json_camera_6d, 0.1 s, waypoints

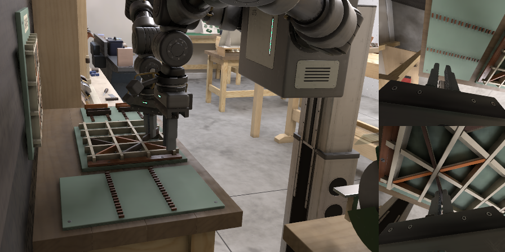R -120 21 1238, 0 93 38, -89 -17 41, 6. L -44 37 877, -4 95 30, -33 -30 90, 15. Camera 437, 4 -95 -30
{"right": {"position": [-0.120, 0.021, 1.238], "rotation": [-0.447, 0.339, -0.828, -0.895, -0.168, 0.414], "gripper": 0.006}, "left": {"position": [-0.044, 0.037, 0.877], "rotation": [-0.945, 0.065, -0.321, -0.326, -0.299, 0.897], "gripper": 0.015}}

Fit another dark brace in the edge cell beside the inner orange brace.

{"right": {"position": [-0.120, 0.035, 1.244], "rotation": [-0.446, 0.266, -0.855, -0.895, -0.164, 0.415], "gripper": 0.000}, "left": {"position": [-0.044, 0.036, 0.877], "rotation": [-0.945, 0.065, -0.321, -0.326, -0.299, 0.897], "gripper": 0.015}}
